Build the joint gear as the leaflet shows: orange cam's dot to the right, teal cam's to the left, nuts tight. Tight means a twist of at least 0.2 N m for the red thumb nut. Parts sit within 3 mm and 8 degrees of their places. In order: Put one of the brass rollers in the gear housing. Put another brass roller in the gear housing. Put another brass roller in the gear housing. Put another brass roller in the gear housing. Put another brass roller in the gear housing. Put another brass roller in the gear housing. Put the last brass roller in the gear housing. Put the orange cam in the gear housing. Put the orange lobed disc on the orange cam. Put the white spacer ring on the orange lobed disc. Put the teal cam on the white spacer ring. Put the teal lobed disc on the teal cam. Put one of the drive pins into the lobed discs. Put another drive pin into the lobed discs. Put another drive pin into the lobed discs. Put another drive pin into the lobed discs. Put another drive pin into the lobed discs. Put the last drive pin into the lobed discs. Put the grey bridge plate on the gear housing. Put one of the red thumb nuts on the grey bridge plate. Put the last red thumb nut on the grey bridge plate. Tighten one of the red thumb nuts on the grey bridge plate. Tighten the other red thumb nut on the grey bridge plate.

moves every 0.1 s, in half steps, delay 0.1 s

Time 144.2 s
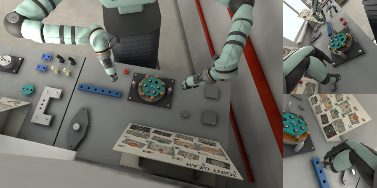C570 R465700346500600498531498405002t513532604i520548606m505545605e384640370 L547701331500600500599500513023t513485604i513437605m505463563e594650400

R597484505
R598484503497500497500
R597490505
R597498505
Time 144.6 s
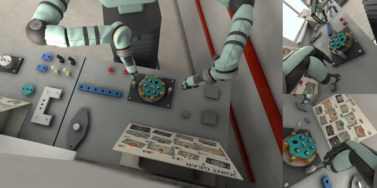C570 R487697346501600497530497405002t513532604i520548606m505545605e406640361 L547701331500600500599500513023t513485604i513437605m505463563e594650400

R593508504
R574524504
R550536502497498497500
R524534502
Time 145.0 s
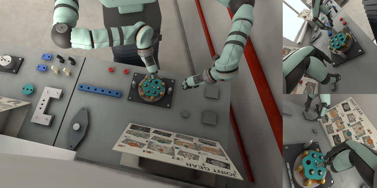C570 R507700347500600497530497405002t513532604i520548606m505545605e427643360 L547701331500600500599500513023t513485604i513437605m505463563e594650400

R506526502
R497514500498500499500
hold
hold
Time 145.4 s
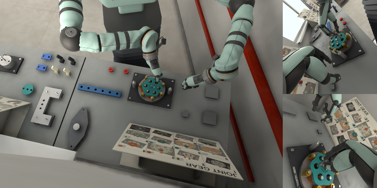C570 R511706347501600496531496405002t513532604i520548606m505545605e430648360 L547701331500600500599500513023t513485604i513437605m505463563e594650400

hold
hold
hold
R496496502
hold
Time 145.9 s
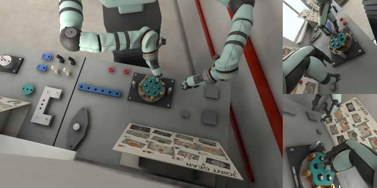C570 R511707347501600496531495405002t513532604i520548606m505545605e430648360 L547701331500600500599500514023t513485604i513437605m505463563e594650400

R496498502
hold
hold
R497502503498500496500
R496508505498500493500
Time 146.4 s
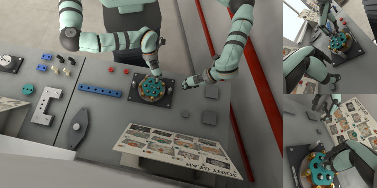C570 R511707346502600495531495405002t513532604i520548606m505545605e430648360 L547701331500600500599500513023t513485604i513437605m505463563e594650400

R496512505
R495514503
R495518503
R497520503
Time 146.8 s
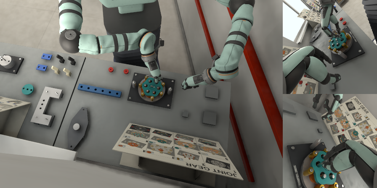C570 R510710347504600495531494405002t513532604i520548606m505545605e429651360 L547701331500600500599500513023t513485604i513437605m505463563e594650400

R499518502
R499516502t500504499m500499500
R499512502t500501500i500499500
R499506502t500499500i500501500m500501500
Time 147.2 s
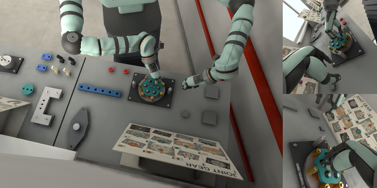C570 R510715347504600495531494405003t513531604i520548606m505545606e429654361 L547701331500600500599500513023t513485604i513437605m505463563e594650400

Rt500499500i500502500
Rt500498500i500502500m500502500
Rt500498500i500503500m500503500
Rt500495500i500505500m500508500
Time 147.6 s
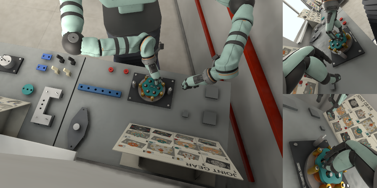C570 R511716347504600495531494405007t513529605i520551606m505546605e429655361 L547701331500600500599500513023t513485604i513437605m505463563e594650400

Rt500495500m500508500
hold
hold
R496490502500504500500t500498500m500502500
